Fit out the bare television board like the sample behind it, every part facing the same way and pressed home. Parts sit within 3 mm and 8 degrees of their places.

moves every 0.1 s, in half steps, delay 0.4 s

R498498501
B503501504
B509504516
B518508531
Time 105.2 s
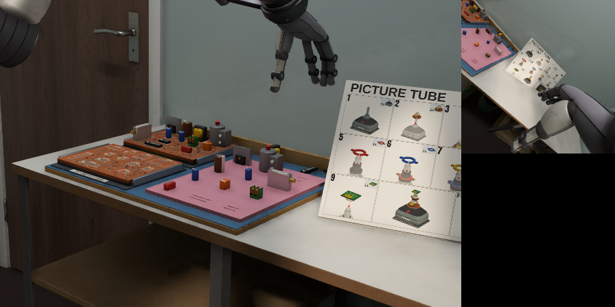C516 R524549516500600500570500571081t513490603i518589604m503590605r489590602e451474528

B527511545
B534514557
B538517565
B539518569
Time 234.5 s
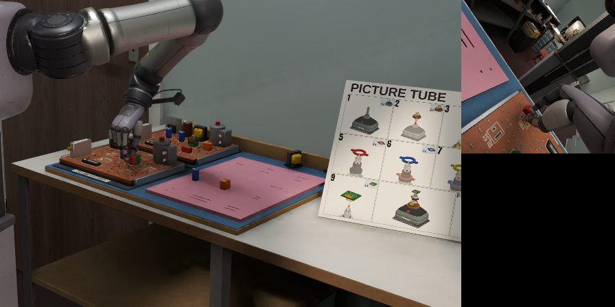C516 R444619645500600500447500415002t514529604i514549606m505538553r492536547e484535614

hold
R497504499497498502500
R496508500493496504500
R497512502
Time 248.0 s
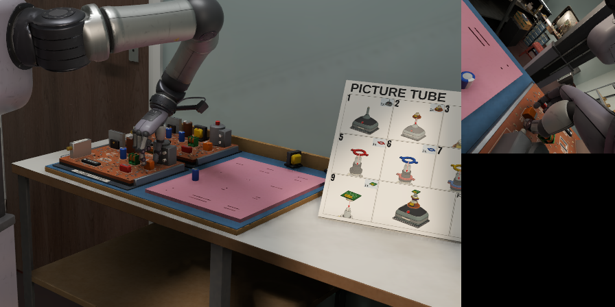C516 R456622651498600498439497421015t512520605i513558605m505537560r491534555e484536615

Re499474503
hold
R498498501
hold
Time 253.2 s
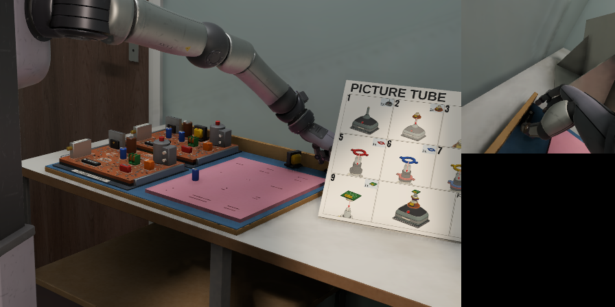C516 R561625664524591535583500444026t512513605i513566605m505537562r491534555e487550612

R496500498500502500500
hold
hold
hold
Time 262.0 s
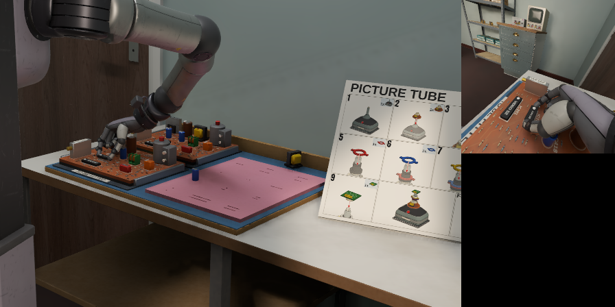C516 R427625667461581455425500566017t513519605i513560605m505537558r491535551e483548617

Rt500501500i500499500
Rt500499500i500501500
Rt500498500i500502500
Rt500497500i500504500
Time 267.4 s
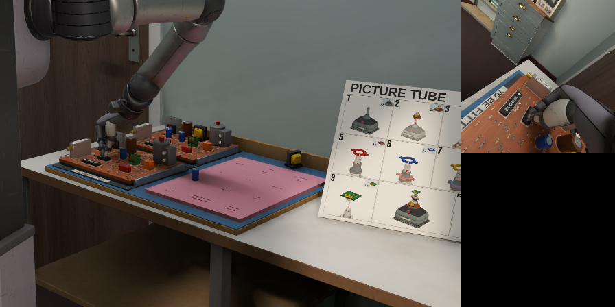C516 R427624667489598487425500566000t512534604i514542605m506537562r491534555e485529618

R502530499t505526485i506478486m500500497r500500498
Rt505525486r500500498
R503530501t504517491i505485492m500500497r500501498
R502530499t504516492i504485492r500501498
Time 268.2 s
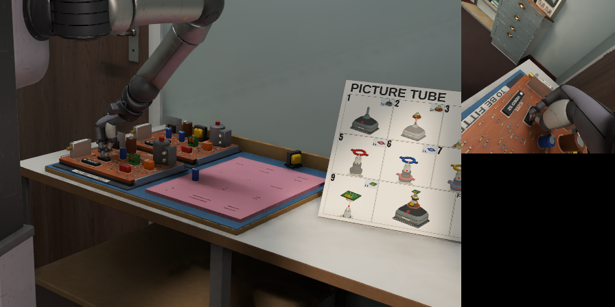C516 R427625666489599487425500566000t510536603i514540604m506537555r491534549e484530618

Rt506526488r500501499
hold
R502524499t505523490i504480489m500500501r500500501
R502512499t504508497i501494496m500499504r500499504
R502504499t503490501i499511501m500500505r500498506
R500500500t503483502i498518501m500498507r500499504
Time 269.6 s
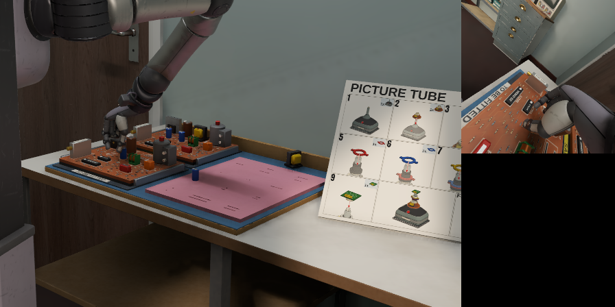C516 R435618662489598486424501565016t513519604i512560605m506536561r491534555e489525613

R632508441497496502500
R617516447498496501500
R591522461
R556526474
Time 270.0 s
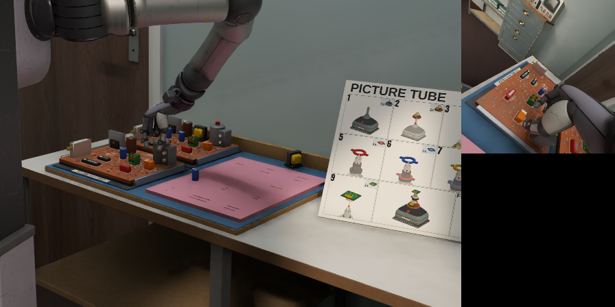C516 R460615651488598485423501564016t513520605i513559605m506536562r491533556e502526592

R530520487
R510512494
hold
hold
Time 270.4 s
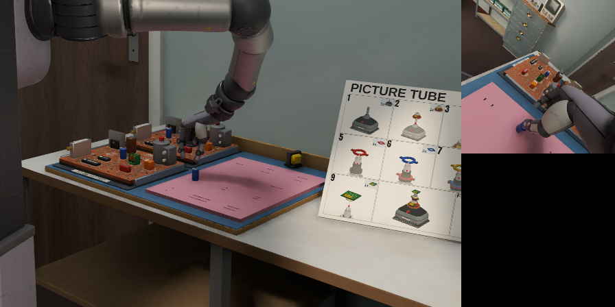C516 R480618642487598484422500562016t513520605i513559605m506537562r491533556e505530579

hold
R497508502498498501500
R496516505498496501500
R496522505
R496522505500498500500
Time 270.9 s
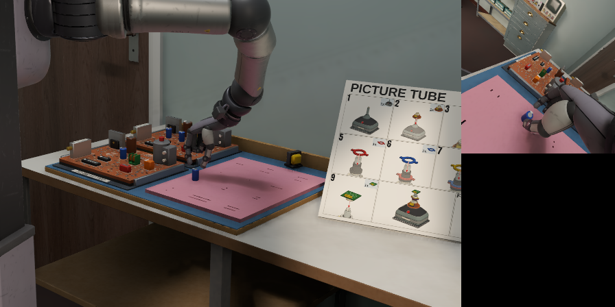C516 R483620641488598483422500562016t513520605i513559605m506537562r491533556e505531578

R497520502
R498514501
R498508501
hold
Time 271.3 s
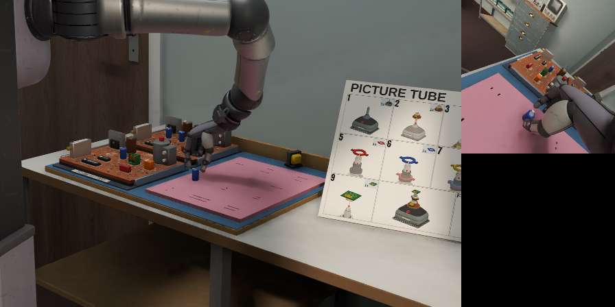C516 R483623641487598482420501561016t513520605i513559605m506537562r491533556e505532581

hold
hold
Rt500504500i500495500
Rt500505500
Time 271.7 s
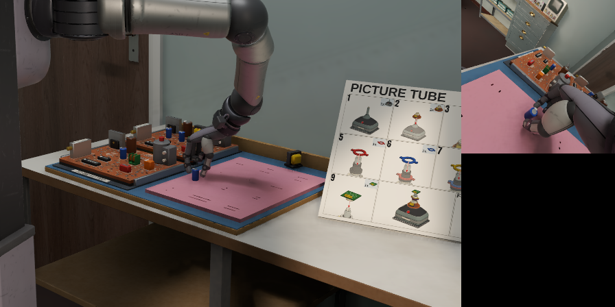C516 R483625642487598482420500560016t513520605i513559605m506537562r491533556e504534583

Rt500505500i500494500
Rt500504500i501494500
Rt500504500i501494500
Rt500504500i501494500
Rt500503499i500496499
Rt501509497i502490496m500500498r500501498
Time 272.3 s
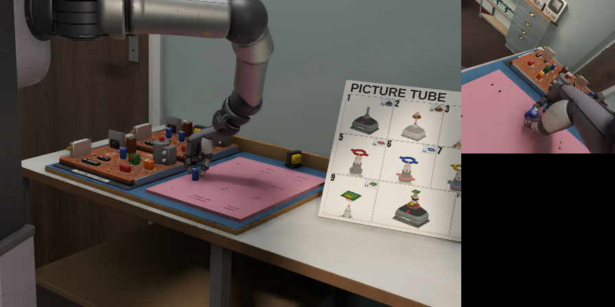C516 R482626642487598482420500560009t513524605i513554606m506537562r491533556e504534583

Rt502516494i503484493m500500497r500500497
Rt502517494i503484493
Rt501518494i502484494m500500497r500500498
R497494499m500500497r500500498
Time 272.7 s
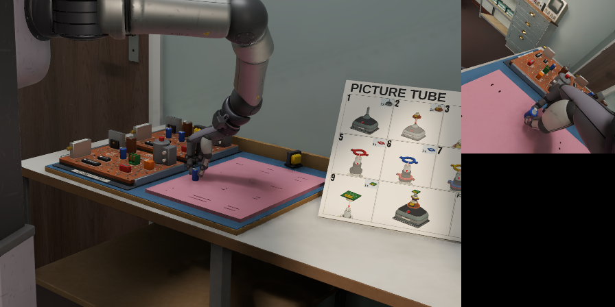C516 R482625642487598483420500560006t513526605i513551606m506537562r491533556e504534583

R497488499t502517494r500500498
R499478498i502483493m500500497r500500498
R498466501
R491442505m500500498r500501498e505480474
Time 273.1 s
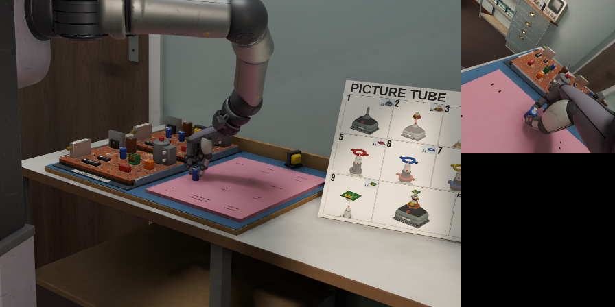C516 R482626642487598483420500560004t513527604i515550605m506537559r491534553e504534583

R478420513m500500498r500501498
R451408531
R422410553
R395430571t503516494m500501499r500501498
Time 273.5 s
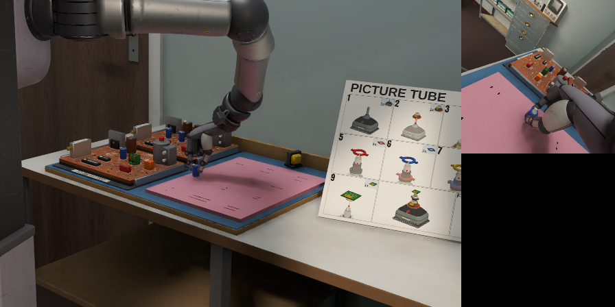C516 R483622642487598483420500560004t512527604i513550605m506537556r491534550e505532581

R380452580500502500500
R373476584
R371492585
R371512585501502502500
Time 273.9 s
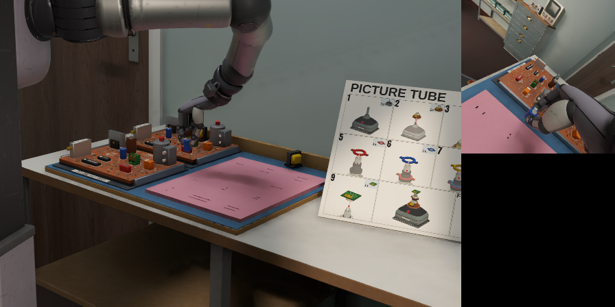C516 R475607647487598483420500560004t512527604i513550605m506537554r491535549e505527580

R375528583
R386558574e432546601
R404578561
R436580540
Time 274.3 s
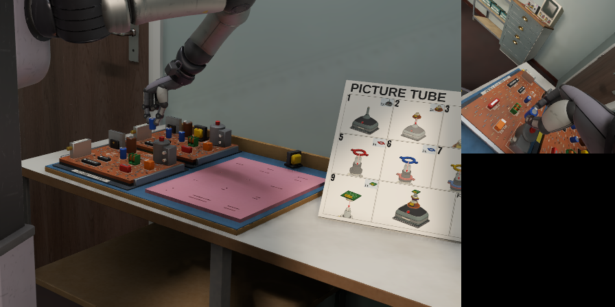C516 R454602662488598482421501561004t513527604i513550605m506538553r491536547e499521597

R466566520
R487544505502502499500
R496524500
R499510498
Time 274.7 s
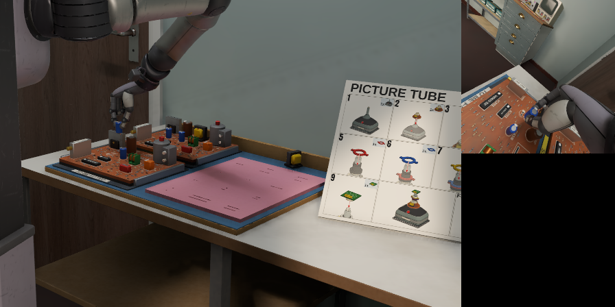C516 R433610676487598482421501561004t513527604i513550605m506538553r491536547e487527616

R500504500
hold
hold
hold
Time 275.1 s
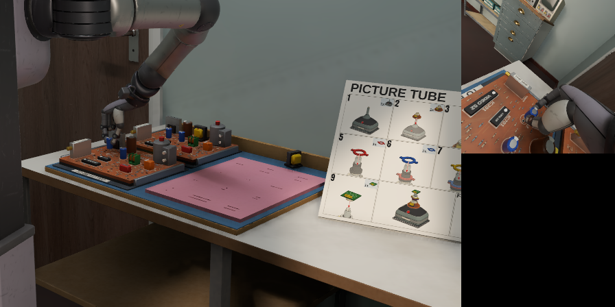C516 R429620679487598483421500562004t513527604i513550605m506538553r491536547e482534621

R499502498500500504500
R499506498502502508500
R501510497502502508500
R499510498
R497510499
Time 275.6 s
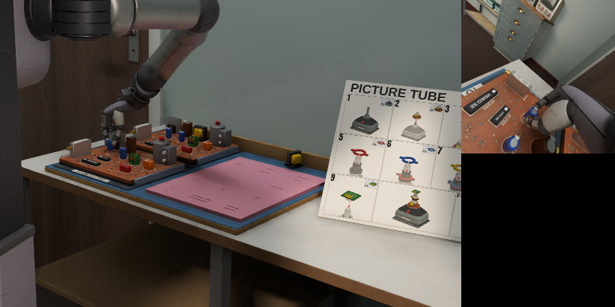C516 R429620679487598483422500562004t513527604i513550605m506538553r491536547e482534621

R497508499
R497506499
hold
hold
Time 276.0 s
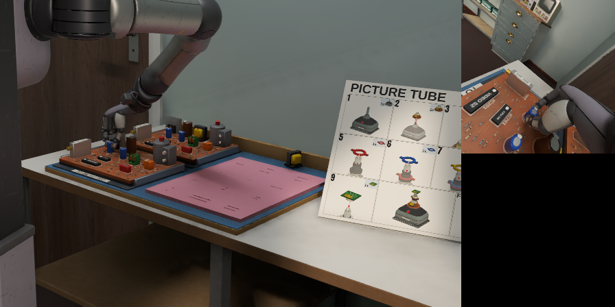C516 R429622679483597484422496563004t513527604i513550605m506538553r491536547e483538619

R499502498t502520493i504479491
R499506498t504531484i507469482r500500501
R499512498t505537479i509464476
R499518498t505537478i509464475r500501500
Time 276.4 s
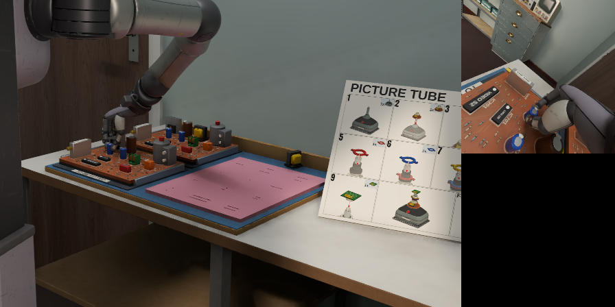C516 R429623679483597484422496563004t513527604i513550605m506538553r491536547e483539619

R499522498
R499526498
R499530498
R497530499
R498532497
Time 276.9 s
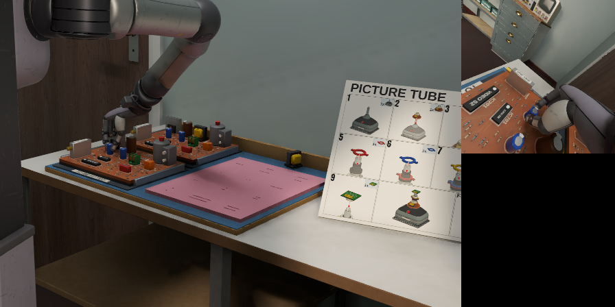C516 R429623679483597485422496563003t514528604i513550605m506538553r491536548e483539619

R498532497
R500534496
hold
R500534496
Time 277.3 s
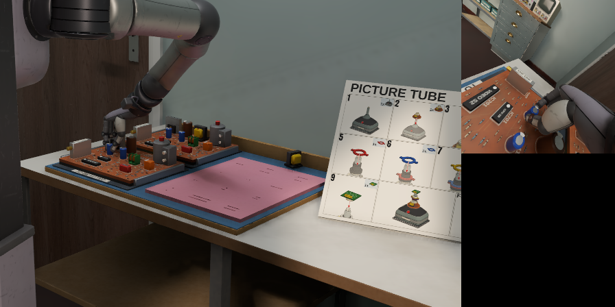C516 R429624679482597485422496563003t515528603i513549605m506538553r491537547e482540619

hold
hold
R498518497t501520492i504479491
R498506497t500499500i500499500
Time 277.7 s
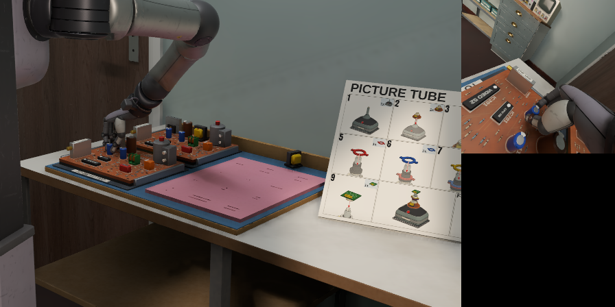C516 R429625679482597485422495563003t515528603i513549605m506538553r491537547e482541619

R498502497t500499500i500501500
R500494496t500498500i500503500
R507462496t500497500i500503500
R521430497502502496500t500492500i500507500m500500502r500499502
R563422497510506489500t499487501i500514500m500501503r500499504
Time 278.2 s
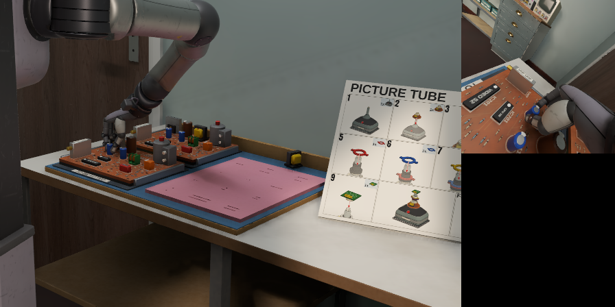C516 R429625679483597485422496563004t515527604i513550605m506538553r491537547e482541619

R605434494516508484500t498489501i500513499m500498506r500499504
R637456492519510482500i500508500m499499507r500499505
R648472492521512481500i500501500r500499504
R651484492522512478500r500499504
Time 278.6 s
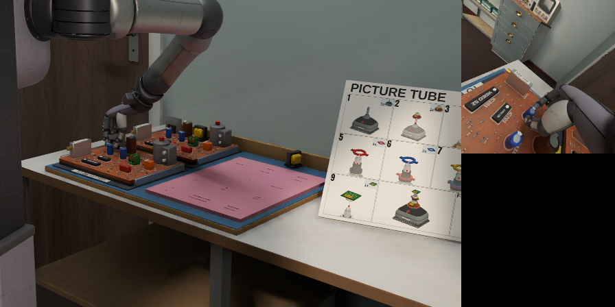C516 R431620678483597485422497563011t515524604i513556606m506538553r491536547e484536618

R652490494521512476500m500500502
R652496494521512476500
R652500494521512476500
R651502492520512474500
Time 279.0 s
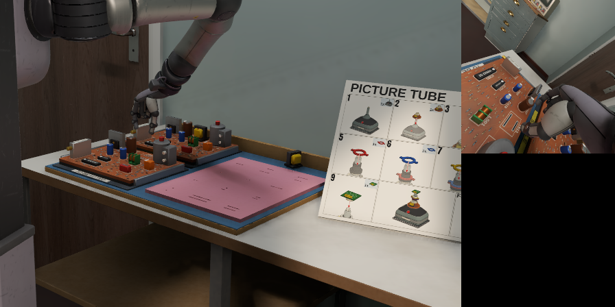C516 R453610678493600496426497567027t513513605i513567605m505537561r491535553e494526607

R652504494518512475500
R652506494518512475500
R652510494517512474500
R651516492519512473500
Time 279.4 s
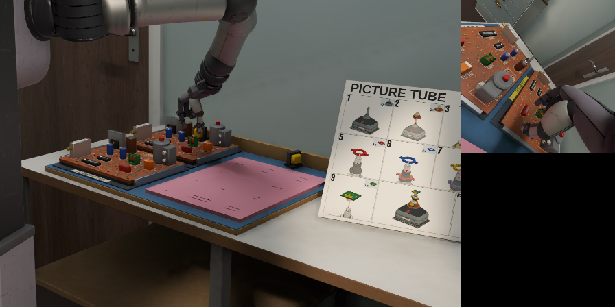C516 R481609677508599510431498572027t513512605i513566605m505537562r491534555e500526595

R647520493519512473500
R629524494516512476500
R605528496512510481500
R568528497508506486500
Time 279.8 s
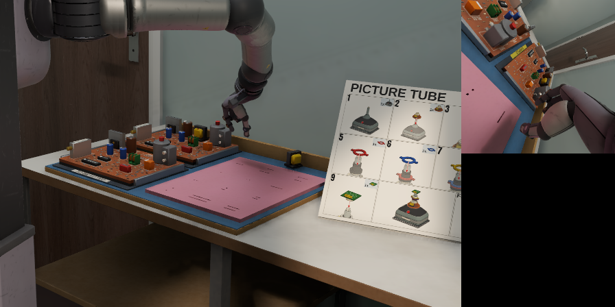C516 R510610676524595520436500577027t513512605i513566605m505537563r491534555e503531588

R536524498
R513514499
hold
hold
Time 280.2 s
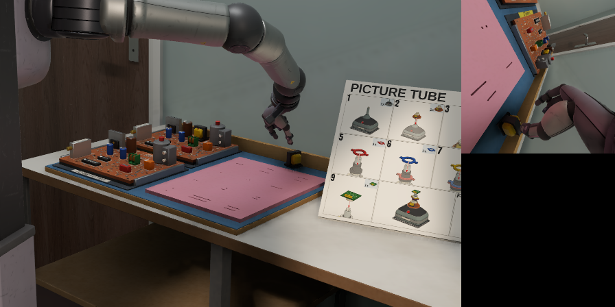C516 R535615675538588527442501581027t513512605i513566605m505537563r491534555e502540589

hold
R497506499500502500500
R498514501
R498520501503504501500
